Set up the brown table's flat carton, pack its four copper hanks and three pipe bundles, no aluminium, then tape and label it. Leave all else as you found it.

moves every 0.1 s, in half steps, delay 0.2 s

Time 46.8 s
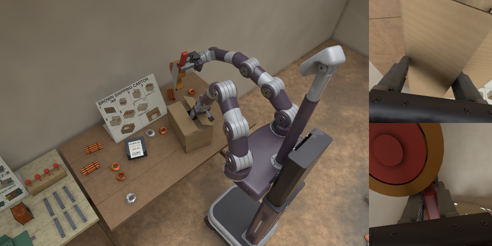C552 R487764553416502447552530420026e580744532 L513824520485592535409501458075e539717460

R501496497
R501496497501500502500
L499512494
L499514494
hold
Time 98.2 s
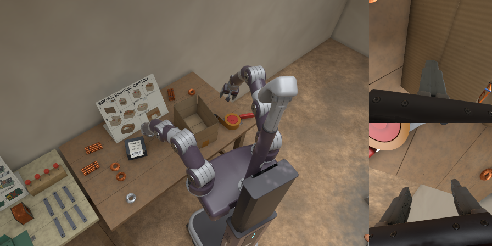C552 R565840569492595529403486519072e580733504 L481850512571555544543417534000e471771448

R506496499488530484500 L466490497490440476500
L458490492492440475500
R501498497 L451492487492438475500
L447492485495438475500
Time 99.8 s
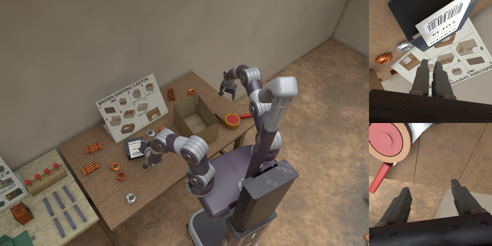C552 R566839569507598516411499545072e576738506 L429845482456546577422437494020e474755423

L439512408482440478500
L450518416481444472513
L462524436486452460500
L473528458491458450513
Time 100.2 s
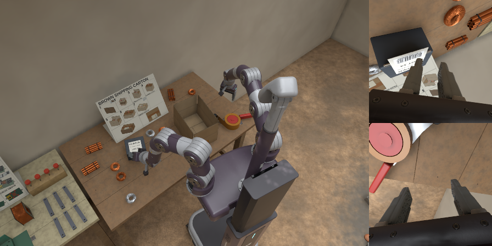C552 R566839569507598516411499545072e576738506 L416847464438559551422446467030e475750420

L474526467494458446500
L477520472494460450500
Re501502502 L486510485497476472500e451484519
Re500502500 L496502493498492489500e462484518
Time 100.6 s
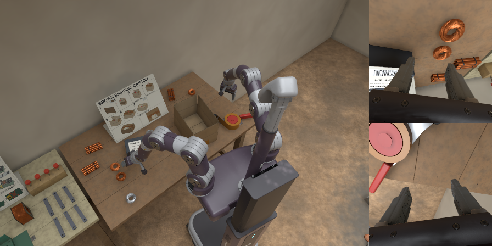C552 R566839569507598516411499545072e576738506 L410853453450582527423471444056e470747420

Re499502498 Le471484515
Re500504500 Le474486515
Re499504498 Le474486515
Re500506500 L500498500e474488515
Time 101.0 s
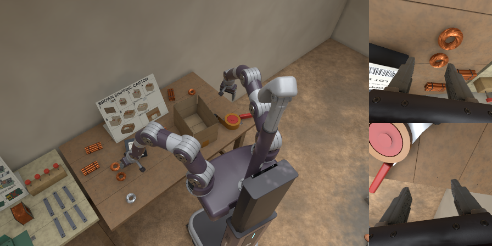C552 R566839569507598516411499545072e576738506 L408855451459589520426480436056e462743423

Re500506500 Le476490514
Re500506500 Le479492512
hold
L501498497500498500514
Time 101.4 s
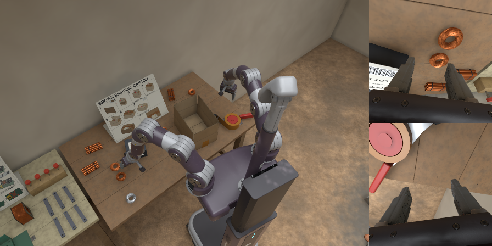C552 R566839569507598516411499545072e576739506 L408855451459589520426480436056e457740426

L500500496500494496500
L498502492499490491500
L495502491500488488500
L495502491499488487500
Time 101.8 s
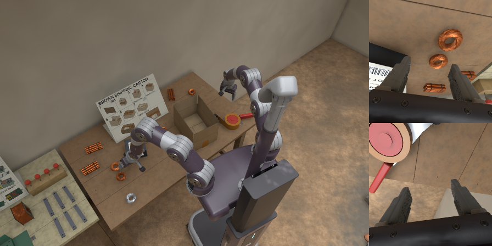C552 R566839569507598516411499545072e577739506 L408855451460589519427481435070e455740427

L497502490497488488500
R502498499 L500502496499488487500
L500504496500488484513
L492508482496476477500
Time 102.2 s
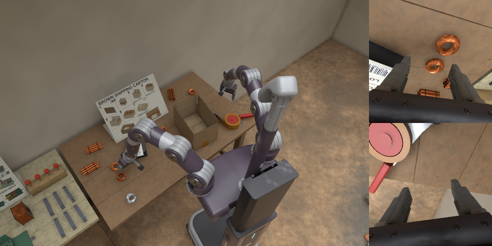C552 R566839569507598516411499545072e577739506 L406856449467593515432488428070e453740426

L485512471490460467500
L478514467487450461500
L476514470489448462500
L482510478492462475500
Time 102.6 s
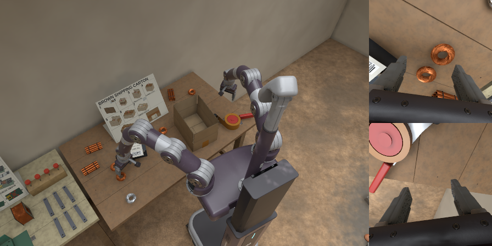C552 R566839569507598516411499545072e577739506 L404858445485599506448497414083e448743426

L494504490496484489503
Re497494506 L502498496e500508500
hold
hold
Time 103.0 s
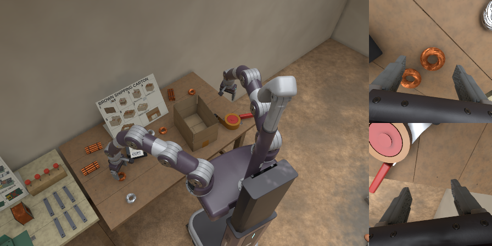C552 R566839569507598516411499545072e577739506 L401860442501600500468500405086e443751424

hold
hold
L491498496500528500500
L483498494500552500500
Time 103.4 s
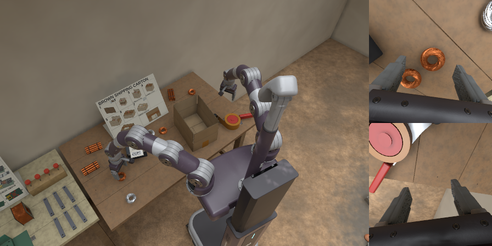C552 R566839569507598516411499545072e576738506 L401860442500600500468500405086e444751424

L488498495500542500500
hold
hold
hold
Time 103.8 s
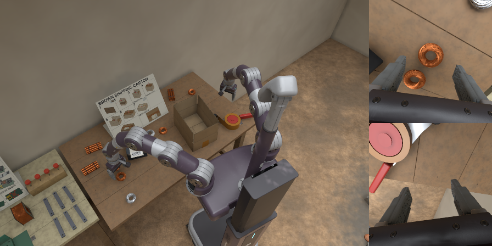C552 R566839569507598516411499545072e576738506 L398860441500600499444500417086e443753424

hold
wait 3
L503528498
L503558498
L503564498
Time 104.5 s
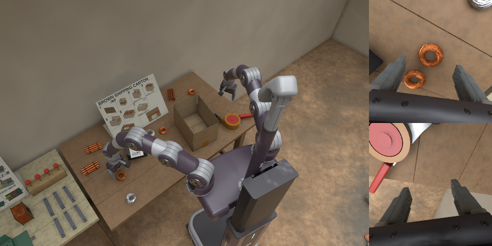C552 R566839569507598516411499545072e576738506 L398861441500600499444499417086e443753424

L502552499
L502530499
L502510499
L502502499
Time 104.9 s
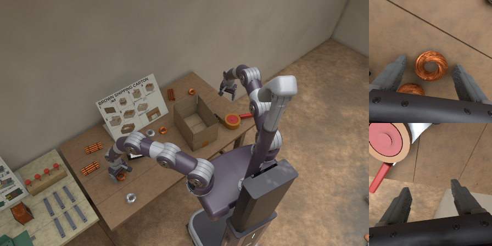C552 R566839569507598516411499545072e576738506 L399873441501600499445500417086e440763425

hold
hold
L503496501501500502464
hold
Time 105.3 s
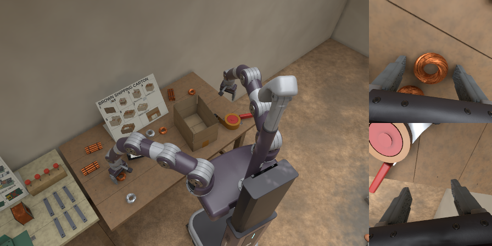C552 R566839569507598516411499545072e576738506 L399874441500600499445500417086e440764425

hold
hold
L502494499
L502470499
L502442499500500500490
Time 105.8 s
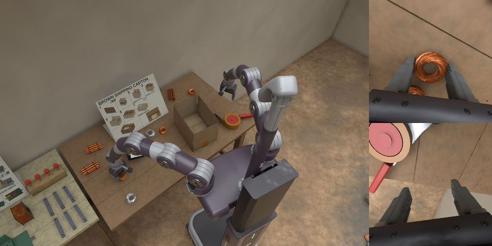C552 R566839569507598516411499545072e576738506 L399874441499600500445499417057e440764425

L502426499
L502428499
L502454499
hold
